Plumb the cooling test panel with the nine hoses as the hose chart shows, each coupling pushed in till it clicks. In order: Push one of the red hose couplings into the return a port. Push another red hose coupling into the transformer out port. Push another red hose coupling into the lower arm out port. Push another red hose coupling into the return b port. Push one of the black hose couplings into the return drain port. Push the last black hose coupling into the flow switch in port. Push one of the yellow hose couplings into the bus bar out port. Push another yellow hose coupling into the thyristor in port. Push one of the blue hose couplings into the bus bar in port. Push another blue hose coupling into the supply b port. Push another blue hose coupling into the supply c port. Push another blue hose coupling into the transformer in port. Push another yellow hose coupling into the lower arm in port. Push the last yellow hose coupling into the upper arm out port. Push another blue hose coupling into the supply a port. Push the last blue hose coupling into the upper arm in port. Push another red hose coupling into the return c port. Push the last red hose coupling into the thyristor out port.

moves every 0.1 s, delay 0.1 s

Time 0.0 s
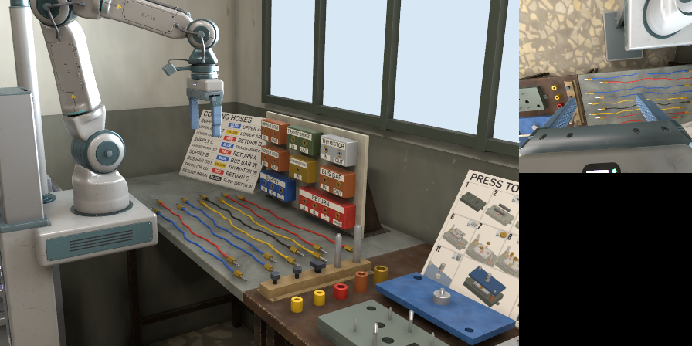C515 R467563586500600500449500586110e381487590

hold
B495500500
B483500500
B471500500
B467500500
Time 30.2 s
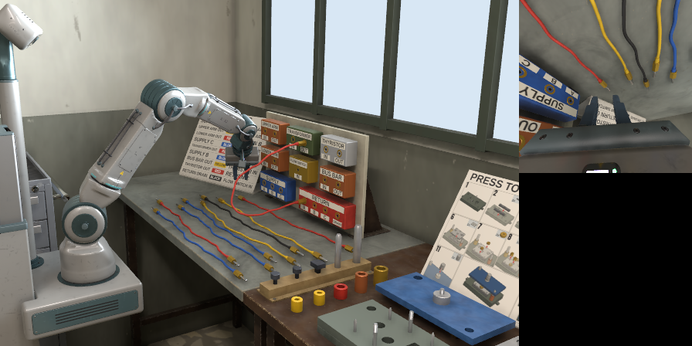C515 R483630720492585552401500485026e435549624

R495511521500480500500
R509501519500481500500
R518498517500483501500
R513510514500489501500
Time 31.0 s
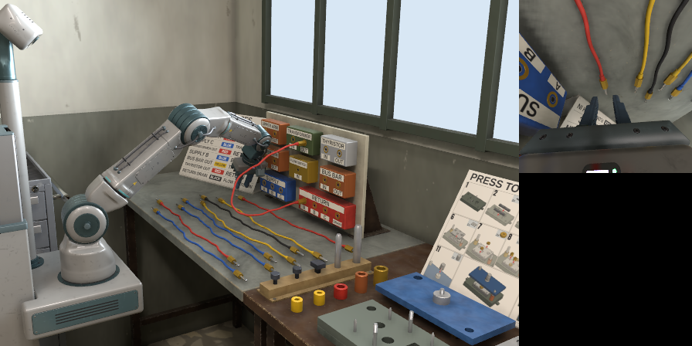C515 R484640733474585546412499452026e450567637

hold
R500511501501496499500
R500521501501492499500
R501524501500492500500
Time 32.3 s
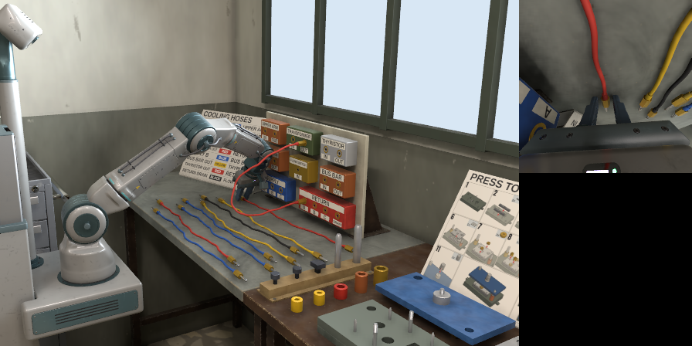C515 R484652733471585544417500444015e455574638

R500502500
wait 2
R500485500
R499469498500502500500
R494464494500509500500
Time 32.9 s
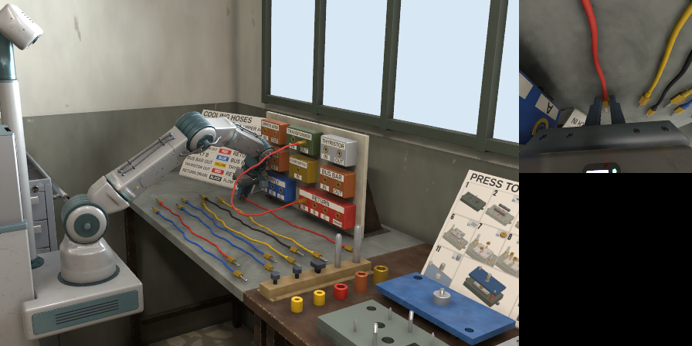C515 R484648733471585544417500444015e454573638

R490474490500516500500
R489484488500519500500
R489489487500519500500
R489493487500519500500
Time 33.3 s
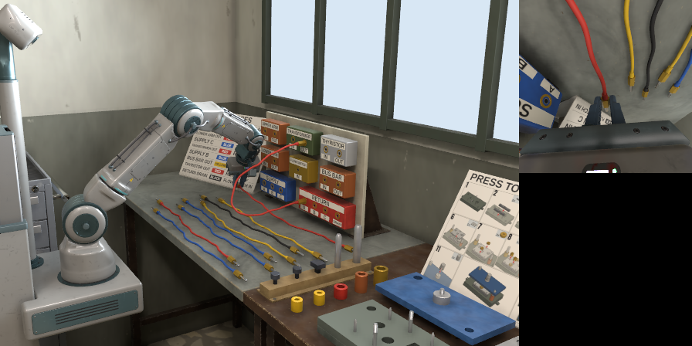C515 R481638729481585550407501464015e446561632

R489494487499519500500
R490494486499519500500
R492494487500518500500
R495496492500512500500
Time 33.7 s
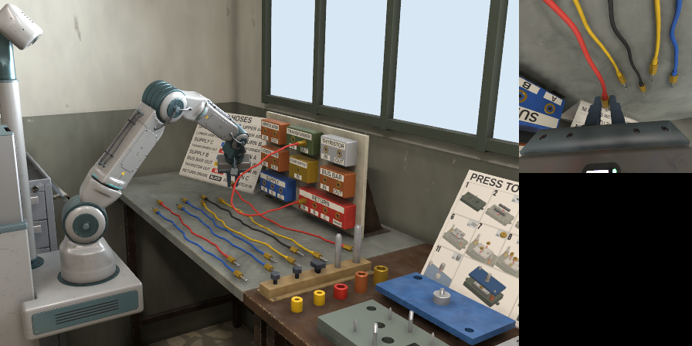C515 R476636723495585553400500490015e435550627

hold
hold
hold
R498495494500508500500
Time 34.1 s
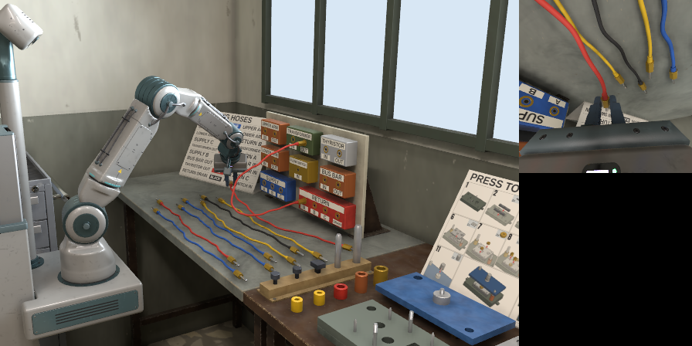C515 R476635722499585553400500498015e431547626

R497490489500516500500
R496485486500519500500
R499485486500519500500
R502485486500520500500
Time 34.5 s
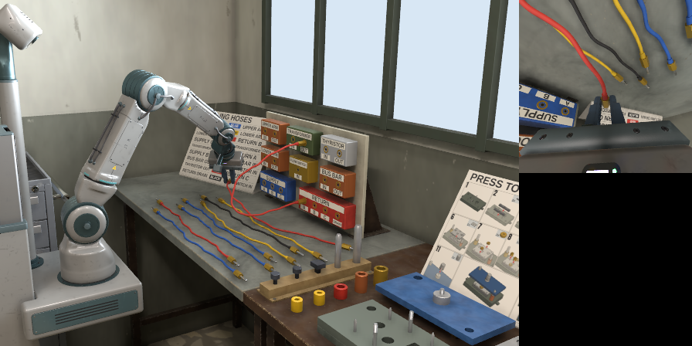C515 R475631718510585552402500519015e423542625

R503482487500520500500
R505481487500519500500
R508479487499519500500
R510477486499520500500
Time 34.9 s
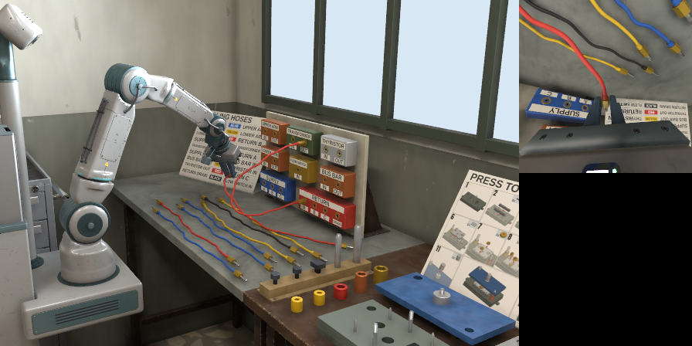C515 R476623712524585548411500545015e412537624

R511475486500520500500
R512475487500520500500
R513476487500520500500
R516478489500520500500
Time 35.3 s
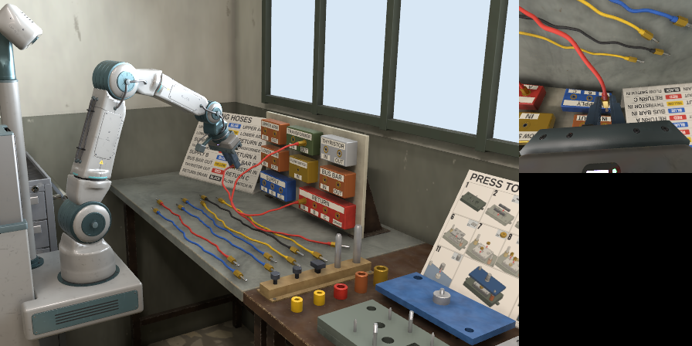C515 R481613707536585539427500568015e404535623

R519482491500519500500
R525493498499515500500
R528504505499511499500
R528513511
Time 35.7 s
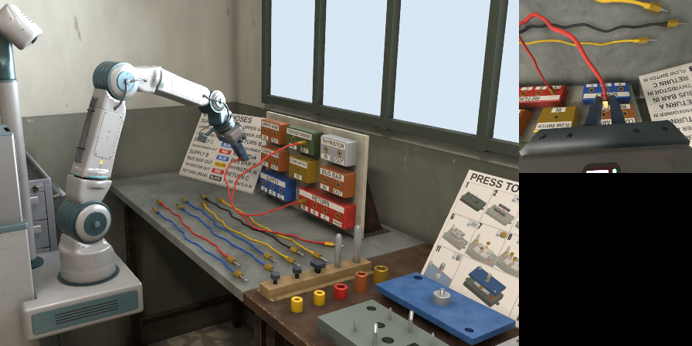C515 R490608704544585529445500584015e404535625

R524516513500502500500
R515512508
R506505503
hold
